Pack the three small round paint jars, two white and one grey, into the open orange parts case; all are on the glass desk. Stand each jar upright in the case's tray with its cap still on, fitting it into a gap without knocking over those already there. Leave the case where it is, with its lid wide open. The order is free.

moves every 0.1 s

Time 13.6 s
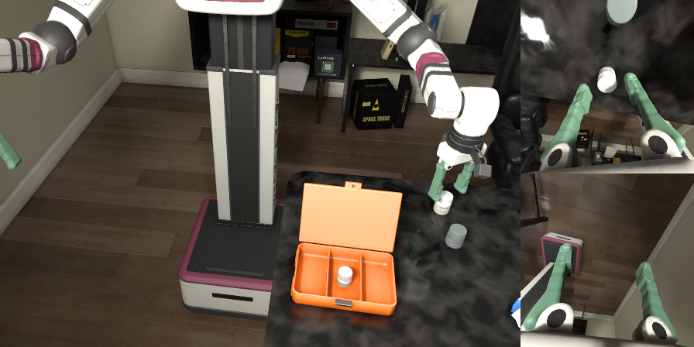C538 R370632425500600500401500513100e392596479 L601667442500600500407500463055e587605503

L500514500
L500509500
L500506500
hold
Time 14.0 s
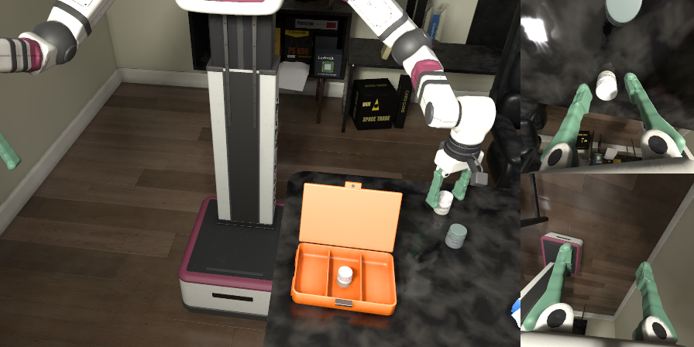C538 R370632425500600500401500513100e392596479 L601671442500600500407500463055e584608502

hold
hold
L500500501500500500460
L500500501500500500460
L500500500500500500460
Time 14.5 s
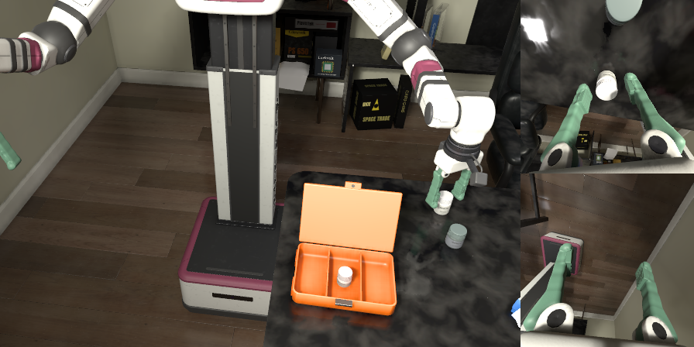C538 R370632425500600500401500513100e392596479 L601671443500600500407500463055e584608502

hold
hold
L500500500500500500460
L500499500500500500460
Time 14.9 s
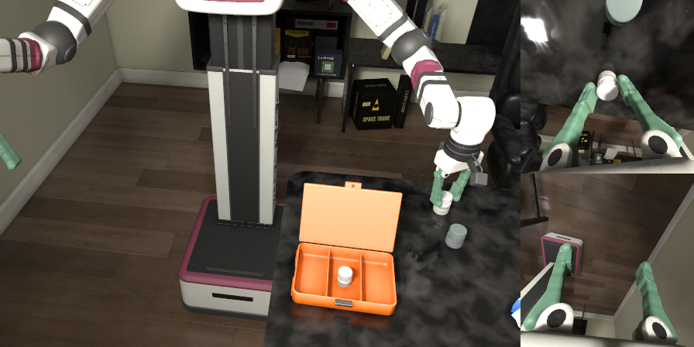C538 R370632425500600500401500513100e392596479 L601671442500600500407500463032e584608502

hold
hold
hold
hold
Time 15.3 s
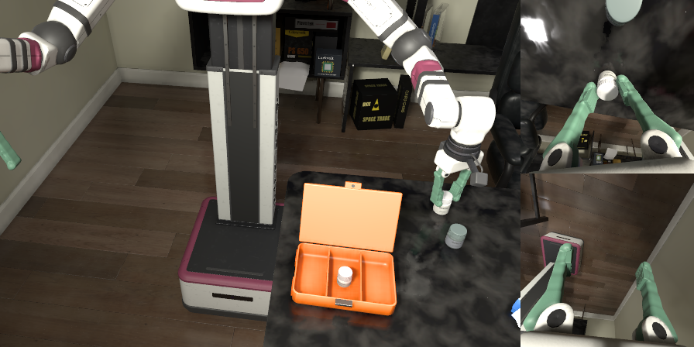C538 R370632425500600500401500513100e392596479 L601671442500600500407500463030e584608502

hold
L500495500
L500486500
L499475495
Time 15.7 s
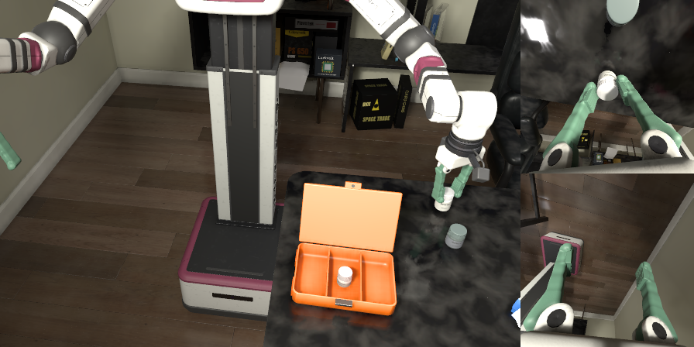C538 R370632425500600500401500513100e392596479 L601667442500600500407501463030e586606502

L496463485500502500500
L493465471500503501500
L490479457500503501500
L488491448500504500500
